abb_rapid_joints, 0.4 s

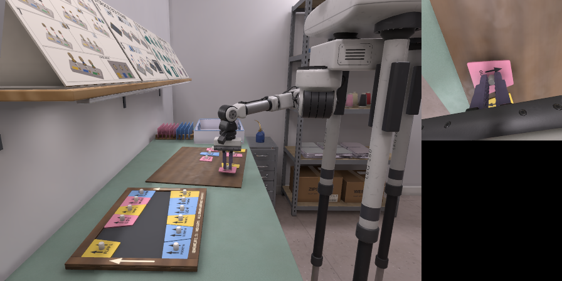R joints 104 88 -101 134 81 -83 -54, 514 -205 39, 0 0 -100, 100 -10 0, 12. Torso joints 648. Base. Camera 554 872 410, 3 -97 -23, -100 -3 -1
MoveAbsJ [103.6,87.9,-101.0,133.7,80.8,-83.5,-53.7], vmax, fine, tool0;
g_MoveTo 11.5;
Set_torso [647.7];
Set_base [0.0,0.0,0.0];

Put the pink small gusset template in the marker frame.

MoveAbsJ [96.9,88.7,-96.2,134.3,84.8,-86.4,-46.9], vmax, fine, tool0;
g_MoveTo 0.0;
